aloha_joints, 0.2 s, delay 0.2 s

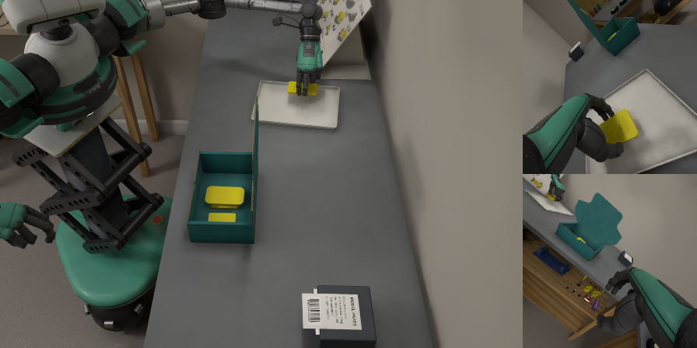R joints 90 124 -72 120 135 -57 -45, 362 -423 167, 20 15 -97, 80 54 25, 48, tips 15 15 124, 24 78 125, 6 78 125, -10 40 66, -22 39 59. L joints 85 66 -67 63 115 -82 -70, 559 427 61, 0 0 -100, -41 91 0, 49, tips 15 -12 124, 23 -76 125, 6 -77 125, -10 -41 57, -21 -40 52. Torso joints 202. Base. Camera 1050 -688 973, -34 59 -73, 87 49 -1
[1.490, 1.144, -1.174, 1.105, 2.008, -1.436, -1.230, 0.51, 0.015, -0.012, 0.124, 0.023, -0.076, 0.125, 0.006, -0.077, 0.125, -0.010, -0.041, 0.057, -0.021, -0.040, 0.052, 1.579, 2.165, -1.249, 2.096, 2.351, -0.990, -0.792, 0.50, 0.015, 0.015, 0.124, 0.024, 0.078, 0.125, 0.006, 0.078, 0.125, -0.010, 0.040, 0.066, -0.022, 0.039, 0.059, 0.202, 0.000, 0.000, 0.000]

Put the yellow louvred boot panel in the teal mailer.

[1.538, 1.290, -1.147, 1.540, 1.996, -1.371, -0.883, 0.36, 0.016, -0.029, 0.122, 0.023, -0.068, 0.124, 0.006, -0.068, 0.123, -0.011, -0.042, 0.056, -0.021, -0.041, 0.051, 1.579, 2.165, -1.250, 2.095, 2.350, -0.990, -0.793, 0.50, 0.015, 0.015, 0.124, 0.024, 0.078, 0.125, 0.006, 0.078, 0.125, -0.010, 0.040, 0.066, -0.021, 0.039, 0.059, 0.202, 0.000, 0.000, 0.000]
